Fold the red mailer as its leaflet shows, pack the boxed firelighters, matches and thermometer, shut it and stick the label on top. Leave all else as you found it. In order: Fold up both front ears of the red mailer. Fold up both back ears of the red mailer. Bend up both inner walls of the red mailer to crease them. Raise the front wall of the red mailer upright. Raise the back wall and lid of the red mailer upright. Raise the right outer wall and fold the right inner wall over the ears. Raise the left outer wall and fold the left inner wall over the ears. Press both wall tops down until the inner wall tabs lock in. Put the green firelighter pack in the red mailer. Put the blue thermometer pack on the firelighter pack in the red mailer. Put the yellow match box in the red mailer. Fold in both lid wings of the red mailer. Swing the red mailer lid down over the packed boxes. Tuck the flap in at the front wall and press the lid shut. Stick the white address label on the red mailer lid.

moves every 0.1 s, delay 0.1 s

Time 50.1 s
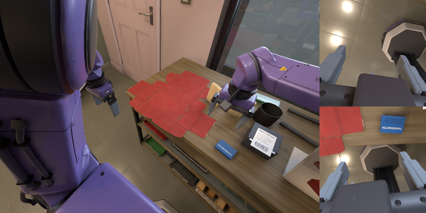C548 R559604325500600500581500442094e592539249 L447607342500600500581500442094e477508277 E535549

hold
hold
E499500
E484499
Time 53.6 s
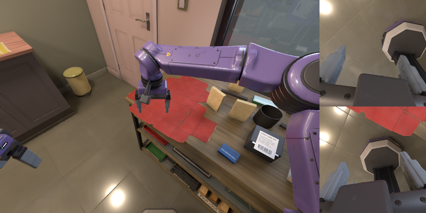C547 R494604342500600500600500499094e563539301 L394607291500600500600500499094e454508253 E500547

B500500589
B500500588
B500500587
B500500585
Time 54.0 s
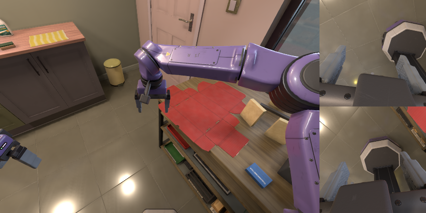C547 R494604342500600500600500499094e563539300 L393608291500600500600500499094e454508253 E500547

B500500583
B500500579
L501499500 B500500575
R501500500 B500500570
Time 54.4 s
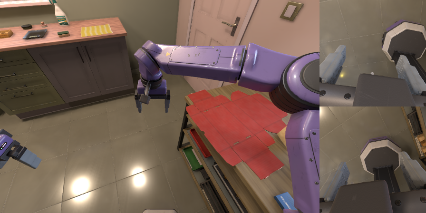C547 R494604342500600500600500499094e563539300 L393608291500600500600500499094e455508254 E500547

B500500565
B500500560
B500500554
R501500499 B500500547
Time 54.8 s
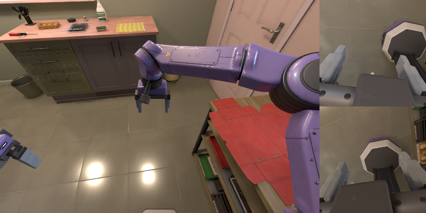C547 R494604342500600500600500499094e564539300 L394607291500600500600500499094e455508254 E500547

L500500501 B500500539
L501500501 B500500532
B500500526
R501500501 B500500518
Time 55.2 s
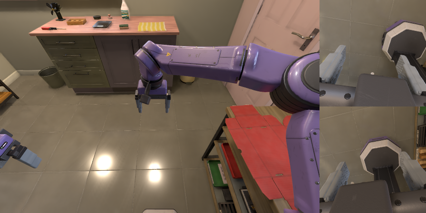C547 R494604341500600500600500499094e565539299 L394607291500600500600500499094e455508254 E500547

R502500501 L501500501 B500500510
B502500503
B508500498
B517500495
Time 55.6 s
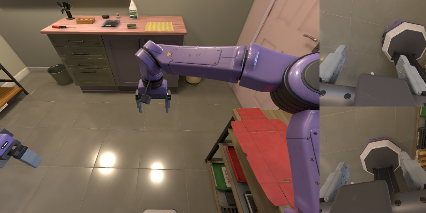C547 R495604342500600500600500499094e566539300 L394607291500600500600500499094e456509256 E500547

B527500493
B537500491
B546500489
B554499487
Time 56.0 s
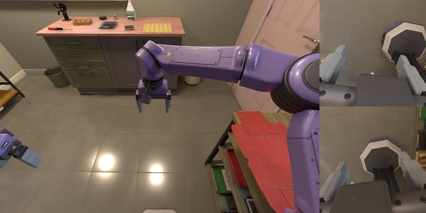C547 R495603342500600500600500499094e567539301 L394607291500600500600500499094e456509258 E500547

B560499486
B565499485
B569499486
B572499484
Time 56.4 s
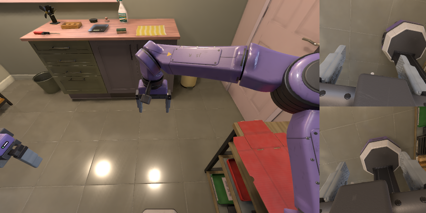C547 R495604342500600500600500499094e567539302 L394607291500600500600500499094e456509259 E500547

R500500500 B573499484
B573499484
B571499484
B568499485
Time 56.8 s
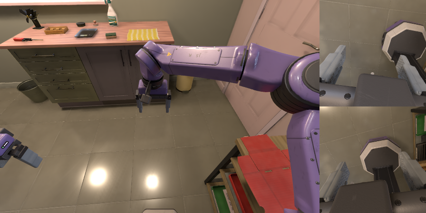C547 R495604342500600500600500499094e567539302 L394607291500600500600500499094e456509259 E500547

B563499486
B558499487
B551499489
B543499491
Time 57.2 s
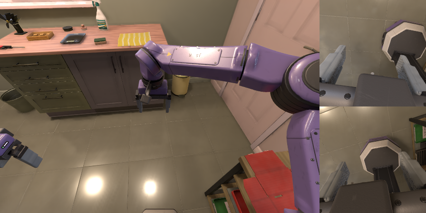C547 R495604341500600500600500499094e566539300 L394608291500600500600500499094e456509257 E500547

L500499498 B533500494
B524500496
B514500497
B505500496
